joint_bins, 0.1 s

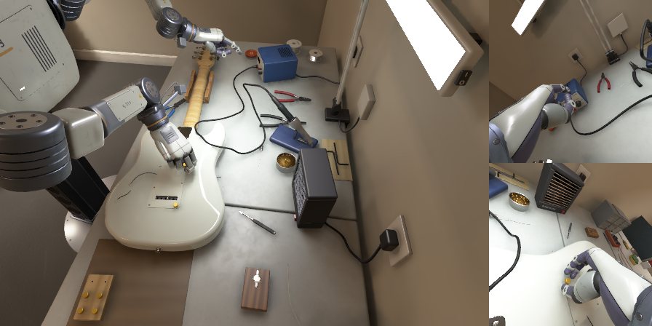R joints 93 7 -114 107 57 -91 134, 477 6 82, 0 0 -100, 89 -47 0, 18, tips 15 30 124, 24 63 125, 6 63 125, -10 41 62, -22 39 56. L joints 46 98 -78 135 5 -63 105, 429 464 138, 32 20 -93, -79 -48 -37, 0, tips 33 -78 94, 29 -110 121, 5 -40 64, -10 -37 59, -22 -37 54. Torso joints 640. Base. Camera 791 -405 716, -19 58 -79, 95 31 0

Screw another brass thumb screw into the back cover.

135 138 119 136 114 159 99 46 128 128 128 128 128 128 128 128 128 128 128 128 128 128 128 128 128 128 128 128 128 128 0 128 128 128 128 128 128 128 128 128 128 128 128 128 128 128 128 128 128 128
